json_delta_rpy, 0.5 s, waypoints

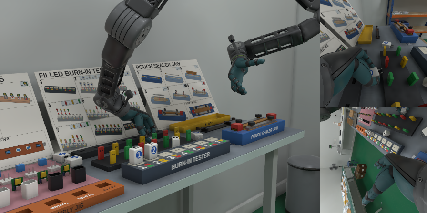R -13 -20 257, -84 54 2, 38 62 -68, 96, tips 15 -12 123, 21 106 124, 4 106 125, -13 107 122. L 292 127 25, -51 -4 -86, -10 100 1, 17, tips 15 -24 124, 16 -70 125, 6 -43 74, -10 -40 65. Base. Camera -470 1259 391, 53 -83 -18, -84 -54 0

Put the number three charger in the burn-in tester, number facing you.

{"right": {"thumb": {"thumb_x": 0.0, "thumb_y": 0.1, "thumb_z": 0.0}, "index": {"index_x": 0.0, "index_y": -0.1, "index_z": 0.0}, "middle": {"middle_x": 0.0, "middle_y": -0.1, "middle_z": 0.0}, "ring": {"ring_x": 0.0, "ring_y": -0.1, "ring_z": 0.0}}, "left": {"position": {"x": 0.0, "y": 0.4, "z": -0.6}, "rotation": {"roll": 0.1, "pitch": -0.1, "yaw": 0.0}, "grip": 0.01, "thumb": {"thumb_x": 4.2, "thumb_y": -42.8, "thumb_z": -19.1}, "index": {"index_x": 6.5, "index_y": 41.3, "index_z": -20.1}, "middle": {"middle_x": 0.0, "middle_y": -0.2, "middle_z": -5.7}, "ring": {"ring_x": 0.0, "ring_y": -0.1, "ring_z": -5.1}}, "base": {"forward": -0.1, "left": -0.2, "turn_left": 0.0}}
